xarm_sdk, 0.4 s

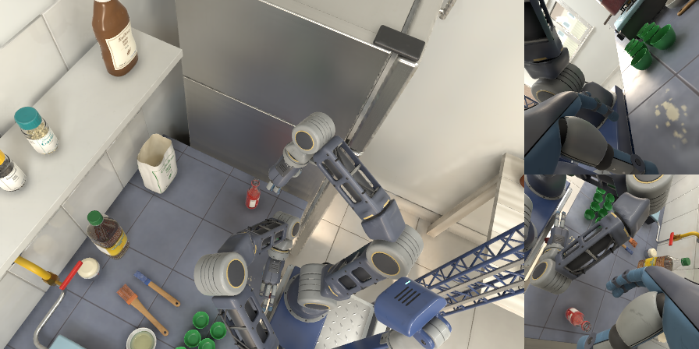R 412 -274 1119, -9 -40 -91, 45 80 -39, 64, tips 12 1 105, 20 77 106, 6 77 105, -9 34 56. L 346 -88 763, -6 30 -95, 21 -93 -31, 81, tips 22 7 104, 18 -68 106, 4 -129 86, -15 -122 82. Camera 352 223 2022, 12 -47 -88, -90 -43 10
right.set_servo_cartesian([411.8, -273.6, 1119.1, -156.7, 6.0, 153.2])
right.set_gripper_position(672)
right.move_thumb(12.4, 0.8, 104.7)
right.move_index(20.2, 77.1, 105.6)
right.move_middle(5.7, 77.2, 105.4)
right.move_ring(-8.6, 33.6, 55.7)
left.set_servo_cartesian([345.7, -87.7, 762.9, -162.0, -0.3, 12.6])
left.set_gripper_position(850)
left.move_thumb(22.4, 6.5, 103.9)
left.move_index(17.9, -68.2, 105.8)
left.move_middle(3.7, -128.8, 85.6)
left.move_ring(-14.9, -121.7, 81.7)

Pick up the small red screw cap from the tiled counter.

right.set_servo_cartesian([411.7, -273.5, 1119.1, -156.7, 6.0, 153.2])
right.set_gripper_position(667)
right.move_thumb(12.5, 0.9, 104.7)
right.move_index(20.3, 77.0, 105.6)
right.move_middle(6.0, 76.6, 105.6)
right.move_ring(-8.6, 33.6, 55.0)
left.set_servo_cartesian([315.1, -91.9, 752.1, -161.0, 0.0, 8.3])
left.move_thumb(21.7, 6.5, 103.9)
left.move_index(17.9, -68.3, 106.0)
left.move_middle(3.7, -128.0, 86.1)
left.move_ring(-15.2, -121.3, 82.0)
